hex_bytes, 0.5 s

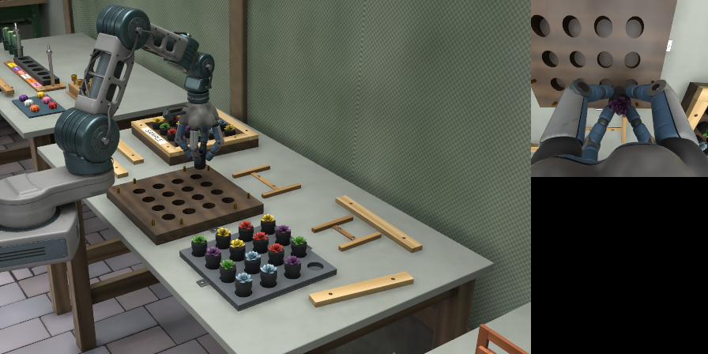R -176 788 1851, 0 100 0, 18 0 98, 33, tips 0 -27 157, 27 0 157, 0 26 157, -25 0 158. Base. Camera 894, 1 42 91, 100 -1 0

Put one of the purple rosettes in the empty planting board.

8C48B6958800800800E248008008008007F38008008008007FF7F3808800800800
